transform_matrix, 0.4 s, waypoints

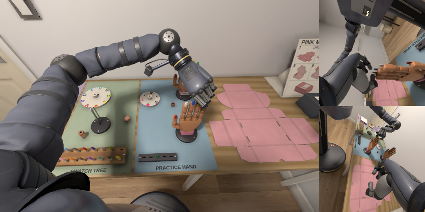R 440 -410 276, 0 0 -100, 8 100 0, 14, tips 17 26 106, 17 67 108, 7 44 74, -10 40 66, -21 39 59. L 448 -18 220, 13 -57 -81, 86 47 -20, 7, tips 18 -31 106, 18 -63 108, 6 -43 74, -10 -41 66, -22 -39 60. Base. Head 19 50. Camera 123 25 551, 61 21 -77, 32 -95 0
right matrix: -0.997 0.083 0.002 0.440 0.084 0.997 0.003 -0.410 -0.002 0.004 -1.000 0.276; gripper: 0.014; thumb: 0.017 0.026 0.106; index: 0.017 0.067 0.108; middle: 0.007 0.044 0.074; ring: -0.010 0.040 0.066; little: -0.021 0.039 0.059
left matrix: -0.493 0.861 0.127 0.448 0.672 0.470 -0.572 -0.018 -0.552 -0.197 -0.810 0.220; gripper: 0.007; thumb: 0.018 -0.031 0.106; index: 0.018 -0.063 0.108; middle: 0.006 -0.043 0.074; ring: -0.010 -0.041 0.066; little: -0.022 -0.039 0.060
base: 0.000 0.000 0.000
head: 0.330 0.872

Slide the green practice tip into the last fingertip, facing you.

right matrix: -0.997 0.083 0.005 0.441 0.083 0.997 0.001 -0.410 -0.005 0.001 -1.000 0.276; thumb: 0.017 0.027 0.106; middle: 0.007 0.043 0.073
left matrix: -0.485 0.863 0.140 0.438 0.674 0.471 -0.568 -0.021 -0.557 -0.181 -0.811 0.240; index: 0.017 -0.063 0.108; ring: -0.010 -0.041 0.065; little: -0.021 -0.039 0.060
base: 0.000 0.000 0.001
head: 0.315 0.876
